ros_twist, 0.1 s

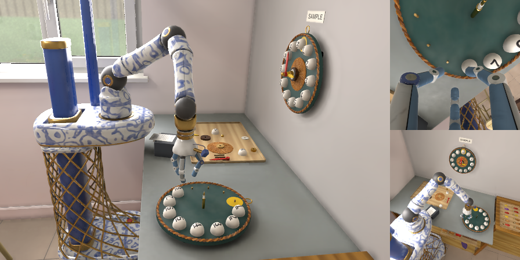R 347 -388 95, 2 -3 -100, -98 -21 -1, 47, tips 0 -32 146, 27 16 146, -28 16 145. Base. Camera 259 -1326 660, 11 92 -38, 99 -11 3

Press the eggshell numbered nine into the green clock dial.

twist: {linear: {x: 0.157, y: 0.164, z: -0.003}, angular: {x: 0.04, y: -0.02, z: 0.23}}
gripper: {position: 0.053}
thumb: {thumb_x: 0.000, thumb_y: 0.000, thumb_z: 0.000}
index: {index_x: 0.000, index_y: 0.000, index_z: 0.000}
middle: {middle_x: 0.000, middle_y: 0.000, middle_z: 0.000}
cmd_vel: {linear: {x: 0.000, y: 0.000}, angular: {z: 0.00}}
